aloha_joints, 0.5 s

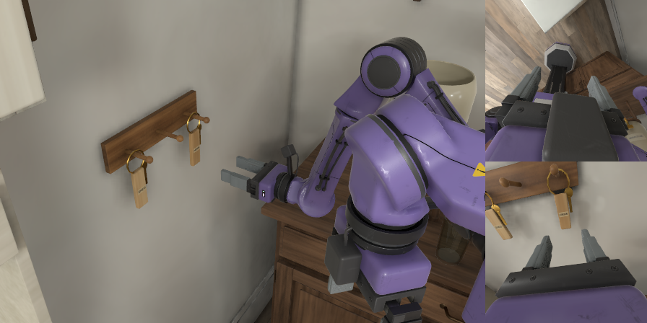R joints 155 33 -42 126 -34 91 150, 422 -635 1089, 71 -71 0, -71 -71 0, 58. L joints 154 2 56 73 15 -114 90, 423 -26 1297, 0 0 -100, 0 -100 0, 94. Torso joints 791. Camera 626 252 1702, -21 -81 -54, -97 24 1
[2.693, 0.028, 0.985, 1.276, 0.269, -1.986, 1.565, 1.00, 2.711, 0.583, -0.736, 2.202, -0.585, 1.581, 2.615, 0.62, 0.791]

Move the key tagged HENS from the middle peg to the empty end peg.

[2.693, 0.029, 0.985, 1.277, 0.268, -1.984, 1.565, 1.00, 2.710, 0.579, -0.738, 2.218, -0.593, 1.602, 2.608, 0.62, 0.791]
